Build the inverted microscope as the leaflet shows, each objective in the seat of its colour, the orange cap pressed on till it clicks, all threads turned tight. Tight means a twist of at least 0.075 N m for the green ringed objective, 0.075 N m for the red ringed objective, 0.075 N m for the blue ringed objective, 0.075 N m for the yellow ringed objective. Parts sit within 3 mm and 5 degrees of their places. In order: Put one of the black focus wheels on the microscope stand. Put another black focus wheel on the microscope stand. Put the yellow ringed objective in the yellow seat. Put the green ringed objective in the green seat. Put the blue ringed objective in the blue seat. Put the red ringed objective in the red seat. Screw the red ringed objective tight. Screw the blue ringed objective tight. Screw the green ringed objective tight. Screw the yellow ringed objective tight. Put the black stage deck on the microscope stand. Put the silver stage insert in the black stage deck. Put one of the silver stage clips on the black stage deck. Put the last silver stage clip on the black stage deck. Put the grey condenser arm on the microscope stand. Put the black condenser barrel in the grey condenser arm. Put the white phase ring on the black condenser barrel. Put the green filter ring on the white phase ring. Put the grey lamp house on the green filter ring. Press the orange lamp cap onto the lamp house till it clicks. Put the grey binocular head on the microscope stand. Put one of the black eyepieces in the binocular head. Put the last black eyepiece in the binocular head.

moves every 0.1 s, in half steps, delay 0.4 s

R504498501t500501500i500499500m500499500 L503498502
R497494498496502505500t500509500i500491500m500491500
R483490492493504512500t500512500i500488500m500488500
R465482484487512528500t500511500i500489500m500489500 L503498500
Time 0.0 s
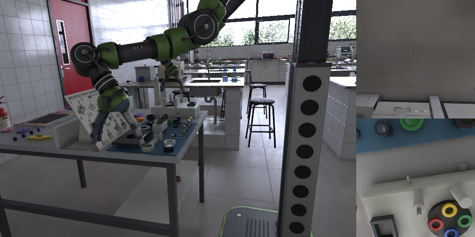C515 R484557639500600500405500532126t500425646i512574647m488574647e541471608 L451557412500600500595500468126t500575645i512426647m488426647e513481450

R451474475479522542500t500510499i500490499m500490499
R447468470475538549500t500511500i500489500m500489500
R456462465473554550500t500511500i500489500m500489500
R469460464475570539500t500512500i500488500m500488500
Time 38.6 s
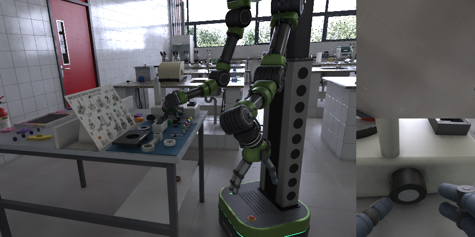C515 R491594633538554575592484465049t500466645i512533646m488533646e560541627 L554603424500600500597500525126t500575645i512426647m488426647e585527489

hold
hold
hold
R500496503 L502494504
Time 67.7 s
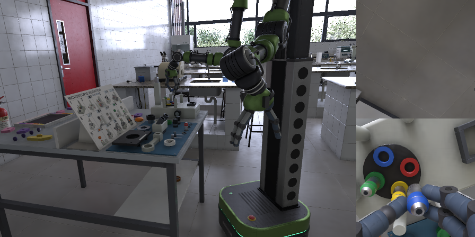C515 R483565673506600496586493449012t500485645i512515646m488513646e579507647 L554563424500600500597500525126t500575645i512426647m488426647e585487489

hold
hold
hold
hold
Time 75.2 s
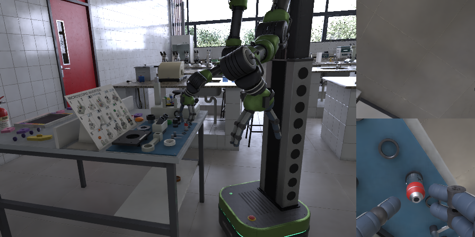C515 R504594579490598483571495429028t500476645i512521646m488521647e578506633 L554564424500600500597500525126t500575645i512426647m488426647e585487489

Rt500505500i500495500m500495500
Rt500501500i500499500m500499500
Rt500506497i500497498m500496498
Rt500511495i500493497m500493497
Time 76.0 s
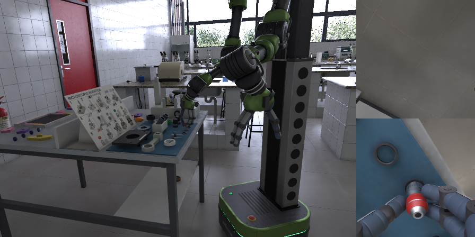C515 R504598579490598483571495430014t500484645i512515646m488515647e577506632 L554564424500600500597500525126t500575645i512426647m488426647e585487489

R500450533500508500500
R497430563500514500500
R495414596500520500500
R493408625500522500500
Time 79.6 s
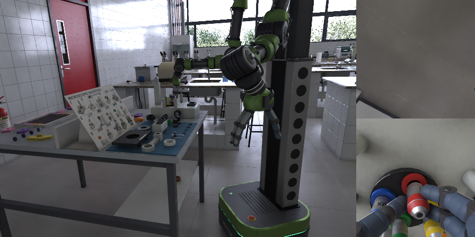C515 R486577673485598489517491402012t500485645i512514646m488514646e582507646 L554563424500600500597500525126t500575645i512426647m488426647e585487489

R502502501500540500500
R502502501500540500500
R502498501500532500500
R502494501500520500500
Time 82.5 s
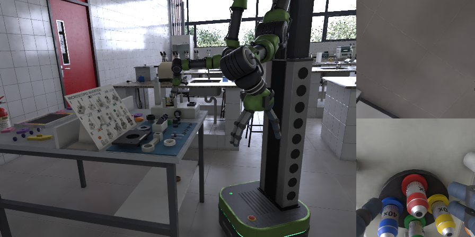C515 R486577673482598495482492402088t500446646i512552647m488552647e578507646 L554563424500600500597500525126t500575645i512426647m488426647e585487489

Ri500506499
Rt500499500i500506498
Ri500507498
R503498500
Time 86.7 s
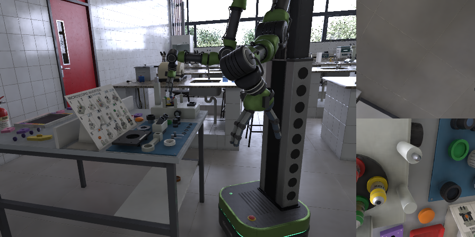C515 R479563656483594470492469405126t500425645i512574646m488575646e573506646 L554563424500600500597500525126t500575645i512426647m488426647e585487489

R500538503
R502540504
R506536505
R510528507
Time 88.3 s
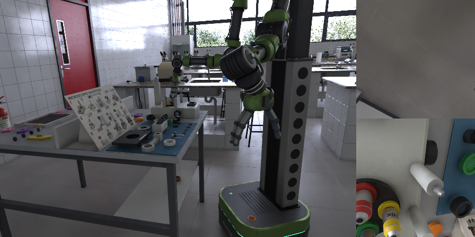C515 R487572658483594471492469405126t500420643i512574646m488575646e581507645 L554563425500600500597500525126t500575645i512426647m488426647e585487489

R478498479t500509504
R471498486t500507503
R468498496t500504502
R471498506t500499500
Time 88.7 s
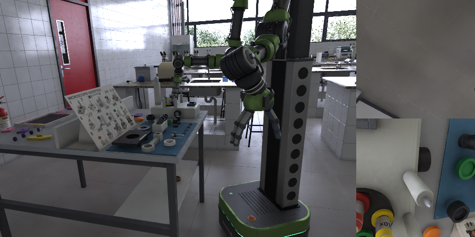C515 R489572653484594471490470405126t500424645i512574646m488575646e582507645 L554563424500600500597500525126t500575645i512426647m488426647e585487489

R478498513t500495498
R484498518
R492498524t500494497
R497500528t500493497
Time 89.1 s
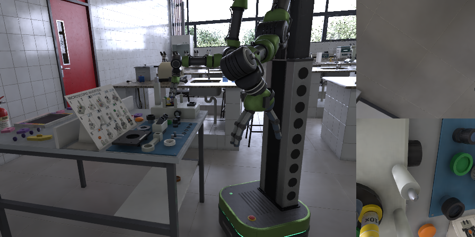C515 R484572651483594471491469405126t500431648i512574646m488575646e578507645 L554564424500600500597500525126t500575645i512426647m488426647e585487489

R504500531t500490496
R513500530t500488495
R524500528t500487494
R533500520t500487494
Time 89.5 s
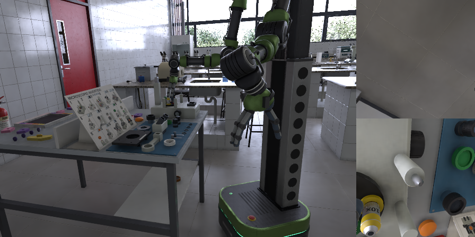C515 R481572654483594470492469405125t500433648i512574646m488575646e575507646 L554564424500600500597500526126t500575645i512426647m488426647e585487489

R539500512
R536498499
R527498490t500503501
R518500483t500506503
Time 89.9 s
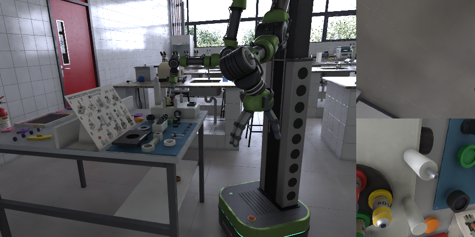C515 R482572658483594470493469405126t500421643i512574646m488575646e577507646 L553564424500600500597500525126t500575645i512426647m488426647e585487489

R510502480t500506503
R505502476t500506503
R498500476t500507504
R491498476t500509504
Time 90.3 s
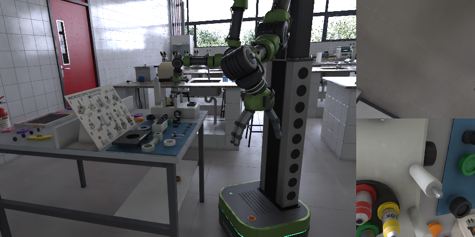C515 R488571657483594471492469405126t500420643i512574646m488575646e581507645 L554563424500600500597500525126t500575645i512426647m488426647e585487489

R481498478t500511505
R473498482t500512505
R466498492t500510504
R460498503
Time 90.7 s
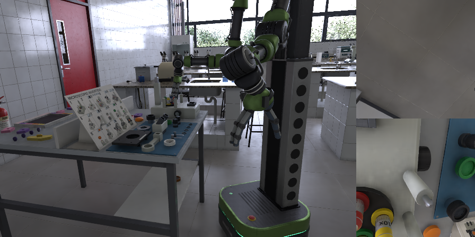C515 R489572654484594472490470405126t500419643i512574646m488575646e582507645 L554563425500600500597500525126t500575645i512426647m488426647e585487489

R470502513t500501500
R482500521t500496498
R494498525t500494498
R500496527t500494498
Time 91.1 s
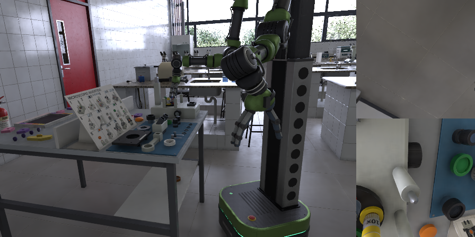C515 R484572651483594471490469405126t500431648i512574646m488575646e577507645 L554564424500600500597500526126t500575645i512426647m488426647e585487489

R507498528t500492497
R514500528t500489496
R522500527t500487495
R532500524t500485494
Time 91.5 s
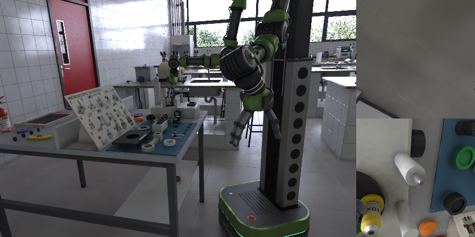C515 R481572654483594470492469405124t500433648i512574646m488575646e575507646 L554564424500600500597500526126t500575645i512426647m488426647e585487489

R539500515t500486494
R543502503
R533498490
R520500483t500505502
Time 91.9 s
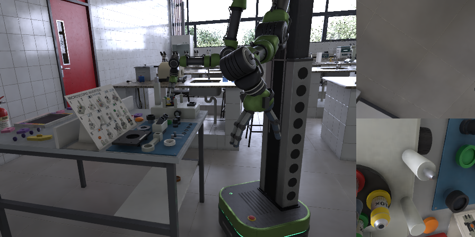C515 R481571657482594470494469405126t500426646i512574646m488575646e577507646 L554564424500600500597500525126t500575645i512426647m488426647e585487489

R511500478t500507503
R504502478t500507503
R497500478t500506503
R490498477t500508503
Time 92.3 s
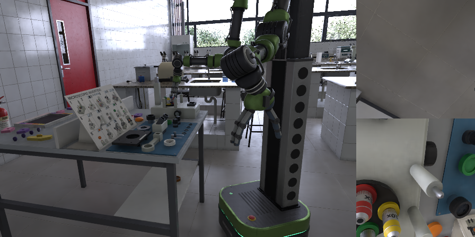C515 R488571657483594471492469405126t500418642i512574646m488575646e581507645 L555563424500600500597500525126t500575645i512426647m488426647e585487489

R481498478t500510504
R473498482t500511505
R466498492t500509504
R462498501
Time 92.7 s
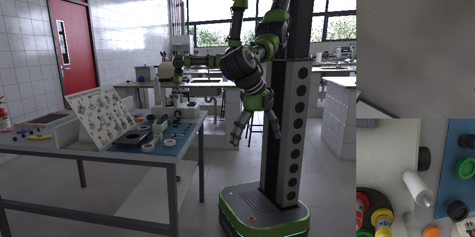C515 R489572654484594472490470405126t500418642i512574646m488575646e582507645 L554563424500600500597500525126t500575645i512426647m488426647e585487489

R475500506t500501500
R491500506t500496498
Rt500495498
hold
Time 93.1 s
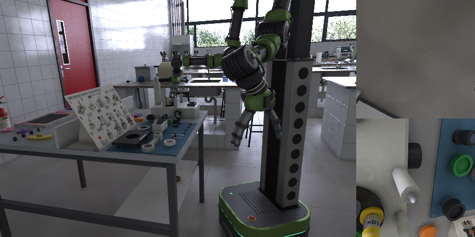C515 R484572651483594471490469405126t500430647i512574646m488575646e577507645 L554564424500600500597500526126t500575645i512426647m488426647e585487489

Rt500496498
Rt500495498
R501500506t500495498
R497500510t500494498
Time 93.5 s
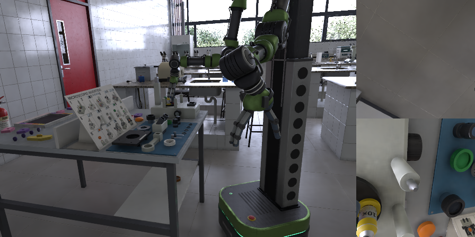C515 R482572652483594471492469405126t500428647i512574646m488575646e577507645 L554563424500600500597500525126t500575645i512426647m488426647e585487489

R495500514
R494500518
R496500519t500492497
R497500520
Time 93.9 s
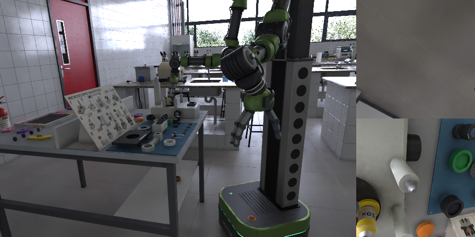C515 R482572651483594471492469405126t500428647i512574646m488575646e577507645 L554564424500600500597500525126t500575645i512426647m488426647e585487489

R502500521t500490495
R506500522t500490495
R512500521t500490495
R513500520
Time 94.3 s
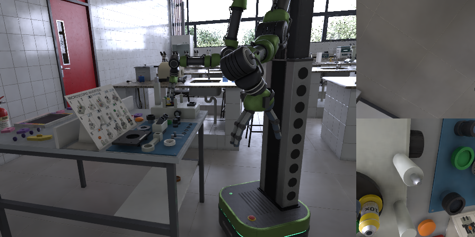C515 R481572653483594470492469405126t500428647i512574646m488575646e575507646 L554564424500600500597500525126t500575645i512426647m488426647e585487489

R517500518
R518500513
R517500510t500501500
R514500508t500502501
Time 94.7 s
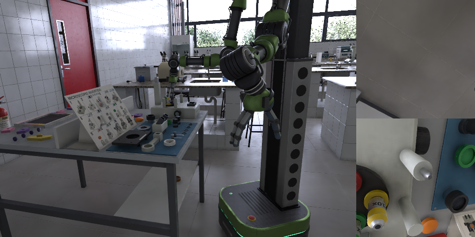C515 R481571656483594470493469405126t500421644i512574646m488575646e575507646 L554564424500600500597500525126t500575645i512426647m488426647e585487489

R514500505t500504502
R515500504t500504502
R517500500t500505502
R518500499t500506503
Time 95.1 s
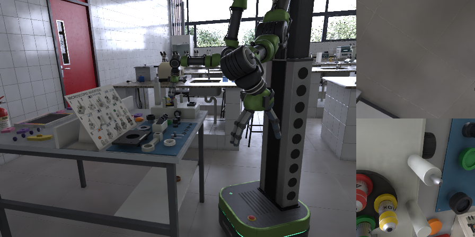C515 R484572658483594471492469405126t500419642i512574646m488575646e577507646 L554563424500600500597500525126t500575645i512426647m488426647e585487489

R516498495t500506503
R514498491t500507503
R511500488t500507503
R510500487
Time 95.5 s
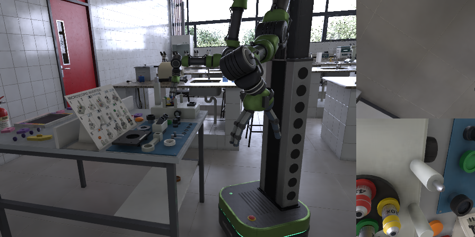C515 R486572658483594471492469405126t500421643i512574646m488575646e579507646 L554563424500600500597500525126t500575645i512426647m488426647e585487489

R506500485t500508503
R505498484t500509504
R500498483
R498498483t500509504
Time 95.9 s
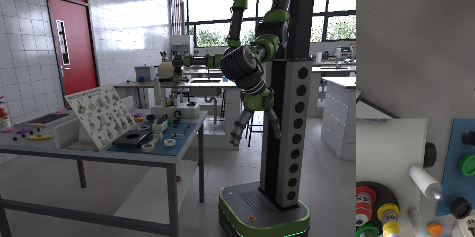C515 R488572657483594471491469405126t500422644i512574646m488575646e581507645 L554563424500600500597500525126t500575645i512426647m488426647e585487489

R493498482
R489498484t500507503
R487498488
R487498490t500500501
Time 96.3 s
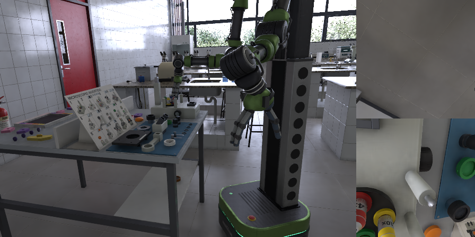C515 R489572655484594471491470405126t500425645i512574646m488575646e582507645 L554563424500600500597500525126t500575645i512426647m488426647e585487489

R488498493t500498499
R488500496t500496498
R488500499t500495497
R487500500
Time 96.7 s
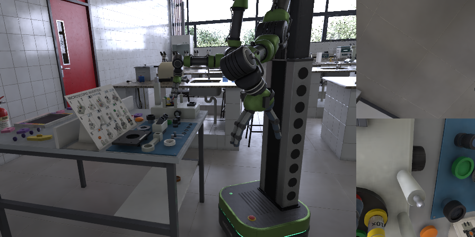C515 R487572652483594471491469405126t500431649i512574646m488575646e581507645 L554564424500600500597500525126t500575645i512426647m488426647e585487489

R488498503t500495498
R485498506t500495498
R486498509t500494497
R488500513t500494497
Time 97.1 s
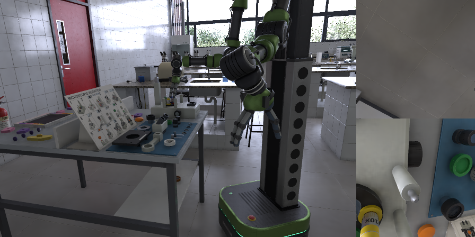C515 R485572651483594471492469405126t500429647i512574646m488575646e579507645 L554563424500600500597500525126t500575645i512426647m488426647e585487489

R491500516t500493497
R492500517
R495500516t500491496
Rt500490496
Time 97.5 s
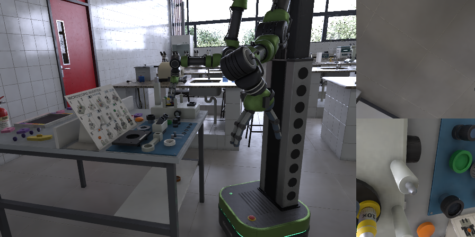C515 R483572651483594470492469405126t500428647i512574646m488575646e577507645 L554564424500600500597500525126t500575645i512426647m488426647e585487489

hold
Rt500488495
hold
Rt500488494
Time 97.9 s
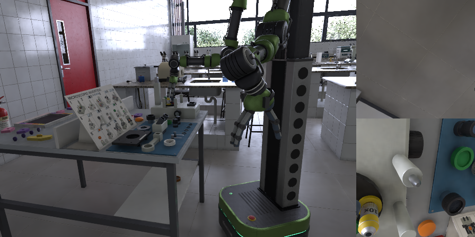C515 R481572653483594470492469405126t500429647i512574646m488575646e575507645 L554564424500600500597500525126t500575645i512426647m488426647e585487489

R503498510t500487494
R497496508
R486492505t500486493
R486480505
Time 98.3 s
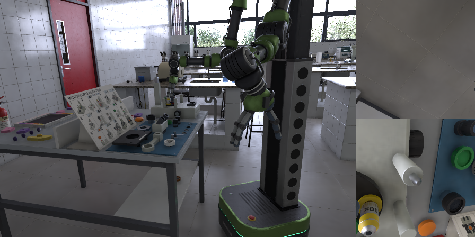C515 R481572653483594470492469405126t500428647i512574646m488575646e575507645 L554564424500600500597500525126t500575645i512426647m488426647e585487489

R493466502
R497454500t500503501
R500452500t500509504
R497462510t500509504
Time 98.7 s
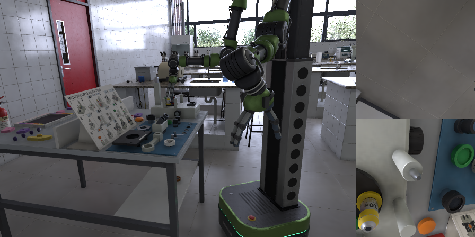C515 R479571653483594470492469405126t500417642i512574646m488575646e574506646 L554564424500600500597500525126t500575645i512426647m488426647e585487489

R495476524t500506503
R490490533
R491498536
R494502528
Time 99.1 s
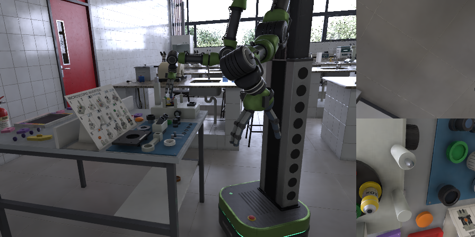C515 R479564653483594471492469405126t500422644i512574646m488575646e573506646 L554563424500600500597500525126t500575645i512426647m488426647e585487489

R497502518
hold
hold
hold
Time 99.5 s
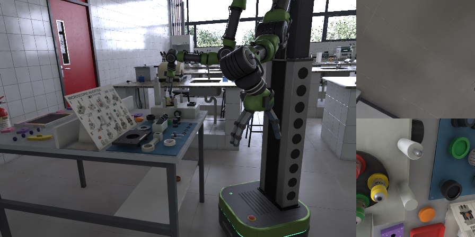C515 R477563658483594471492469405126t500424645i512574646m488575646e571506647 L554563424500600500597500525126t500575645i512426647m488426647e585487489

R502512504
R502526504
R502538504
R500540503
R499536504
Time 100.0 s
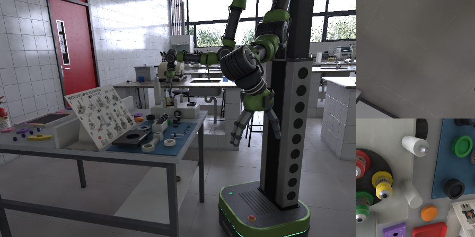C515 R477563659483594471492469405126t500424645i512574646m488575646e571506647 L554564424500600500597500525126t500575645i512426647m488426647e585487489

R497528508
R494516518
R494508525
R493502530
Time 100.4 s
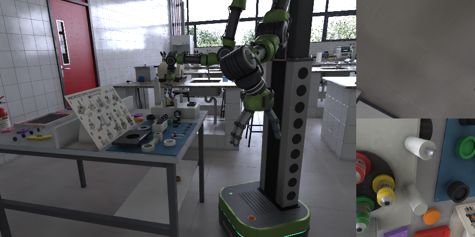C515 R477569659483594471492469405126t500424645i512574646m488575646e570506647 L554563424500600500597500525126t500575645i512426647m488426647e585487489

R496500532
R500500533
R506500532t500495498
R514500531501502498500t500492497
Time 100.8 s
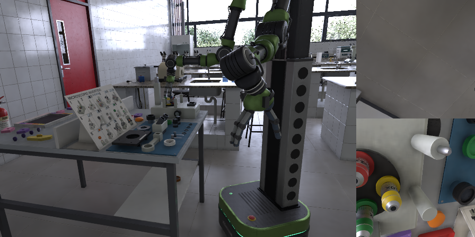C515 R476571662483594471492469405126t500426646i512574646m488575646e569505648 L554564424500600500597500525126t500575645i512426647m488426647e585487489

R524500528t500490496
R532500521t500489496
R539500512t500490495
R540500500t500496498
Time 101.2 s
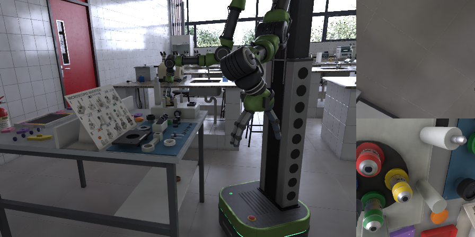C515 R474571666483594470493469405126t500431648i512574646m488575646e568505649 L554564424500600500597500526126t500575645i512426647m488426647e585487489

R532498491
R519500484t500502501
R513500480t500505502
R505500476
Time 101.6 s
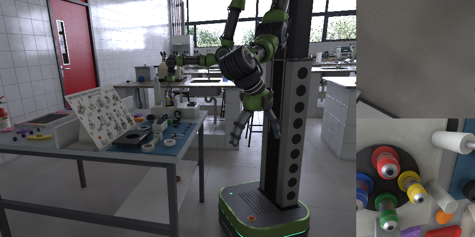C515 R479572669483594471492469405126t500420643i512574646m488575646e572506649 L554563425500600500597500525126t500575645i512426647m488426647e585488489

R499500474t500507503
R491500476t500508504
R484498478t500510505
R475498484t500511505
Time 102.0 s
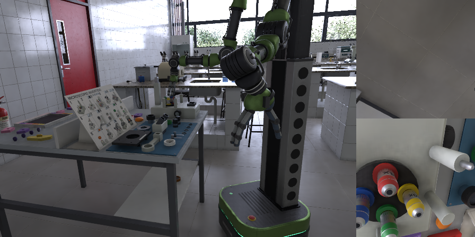C515 R482571667483594471491470405126t500419643i512574646m488575646e574506648 L554564424500600500597500525126t500575645i512426647m488426647e585487489

R466498492t500510504
R460500503t500507503
R468502513
R483500520t500496498
